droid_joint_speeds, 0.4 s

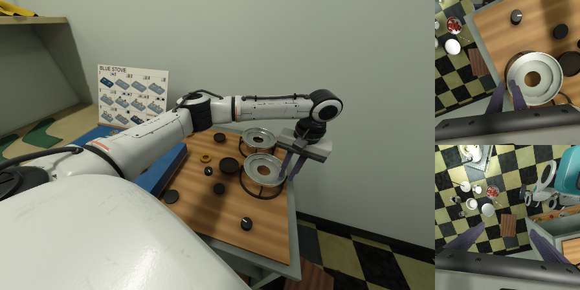R joints 114 103 -83 140 -69 113 -139, 220 -381 211, 0 0 -100, 0 100 0, 128. L joints 84 17 -80 75 82 -96 65, 530 71 103, 0 0 -100, -14 99 0, 20. Torso joints 359. Base. Head 40 41. Camera 134 54 516, 57 48 -66, 64 -76 0

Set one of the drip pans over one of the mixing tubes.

[0.00, 0.00, 0.00, 0.00, 0.00, 0.00, 0.00, 0.00, -0.02, 0.00, -0.01, 0.00, -0.01, 0.01, 0.00, 1.00, 0.000, 0.000, 0.000, 0.000, 0.00, 0.00]
